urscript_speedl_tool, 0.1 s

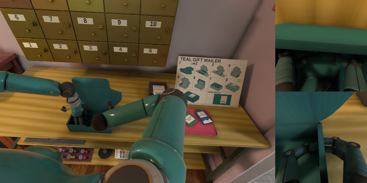R -110 633 506, 9 69 72, 100 -5 -8, 5, tips 0 -12 127, 12 10 129, -12 10 129. L -264 651 469, 17 99 -3, 2 3 100, 9, tips 0 13 127, 12 -14 127, -12 -13 130. Base. Camera 651, 3 66 75, 100 -4 0

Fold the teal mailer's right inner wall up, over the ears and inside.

speedl(in_tool([-0.004, 0.000, 0.010, -0.01, 0.18, -0.03]), a=5) # right
rq_move(255) # right
set_thumb([0.000, 0.000, 0.000]) # right
set_index([0.000, 0.016, 0.003]) # right
set_middle([0.000, 0.000, 0.000]) # right
speedl(in_tool([0.000, 0.000, 0.000, 0.00, 0.00, 0.00]), a=5) # left
rq_move(233) # left
set_thumb([0.000, 0.000, 0.000]) # left
set_index([0.000, 0.000, 0.000]) # left
set_middle([0.000, 0.000, 0.000]) # left
set_base([0.000, 0.000, 0.00])
